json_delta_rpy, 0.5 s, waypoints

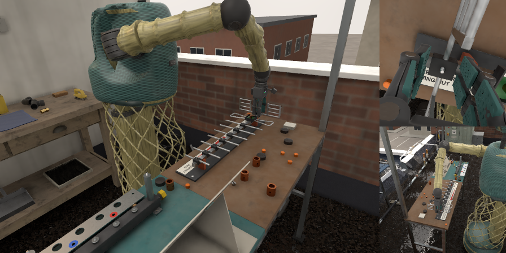R 602 254 88, 0 0 -100, -18 -98 0, 45. Base. Camera 888 -1019 616, -46 77 -44, 87 49 -5

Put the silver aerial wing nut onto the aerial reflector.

{"arm": {"position": {"x": 0.5, "y": -11.1, "z": 32.8}, "rotation": {"roll": 0.0, "pitch": 0.0, "yaw": 1.5}, "grip": 0.24}}
